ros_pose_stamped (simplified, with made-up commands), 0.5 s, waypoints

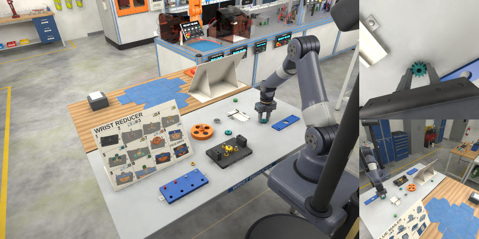R 479 -152 16, -1 0 -100, -26 -97 0, 39. Base. Camera -291 805 834, 74 -38 -56, -51 -86 -8
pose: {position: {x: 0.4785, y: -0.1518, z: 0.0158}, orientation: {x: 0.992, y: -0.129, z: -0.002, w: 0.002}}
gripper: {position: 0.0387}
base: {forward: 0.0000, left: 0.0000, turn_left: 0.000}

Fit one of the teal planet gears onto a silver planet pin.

pose: {position: {x: 0.5070, y: -0.1017, z: 0.0477}, orientation: {x: 0.994, y: -0.109, z: -0.002, w: 0.002}}
gripper: {position: 0.0288}
